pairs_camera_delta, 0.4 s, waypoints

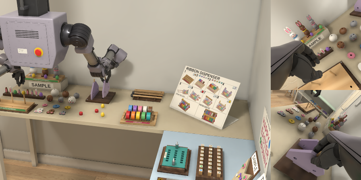R -209 -63 2418, -3 91 41, -98 -10 15, 4, tips 15 39 124, 21 58 125, 5 57 125, -11 40 61, -27 37 56. L -759 -44 2280, 0 92 40, -21 39 -89, 20, tips 15 -30 125, 22 -65 126, 5 -64 125, -11 -40 67, -27 -37 59. Base. Camera 1849, 0 -92 -40

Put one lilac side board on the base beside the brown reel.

R: position x=+78 y=-7 z=-71 rotation rx=+0.0 ry=+0.6 rz=+1.8 grip=-4 thumb thumb_x=+5 thumb_y=+32 thumb_z=-16 index index_x=-2 index_y=-19 index_z=-8 middle middle_x=+0 middle_y=-15 middle_z=-8 ring ring_x=+0 ring_y=+1 ring_z=-4 little little_x=+0 little_y=+1 little_z=-3 | L: position x=+1 y=+1 z=-1 grip=+1 thumb thumb_x=+0 thumb_y=+0 thumb_z=+0 index index_x=+0 index_y=+1 index_z=+0 middle middle_x=+0 middle_y=+0 middle_z=+0 ring ring_x=+0 ring_y=-1 ring_z=+0 little little_x=+0 little_y=+0 little_z=+0 | base forward=+0 left=+0 turn_left=+0.0
